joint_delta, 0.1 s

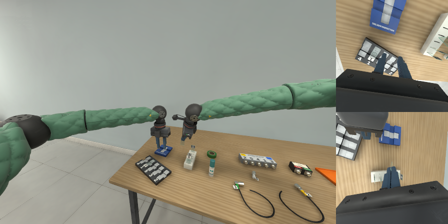R joints -40 125 45 124 -93 59 -2, 714 -283 164, 45 5 -89, 82 -40 40, 0. L joints 101 13 -95 90 -75 87 39, 744 -156 113, -8 -4 -100, -60 -80 8, 31. Torso joints 447. Camera 152 -29 495, 93 -26 -26, -27 -96 0

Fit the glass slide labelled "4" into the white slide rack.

R498477505467587522466500 L491535500547456457461500
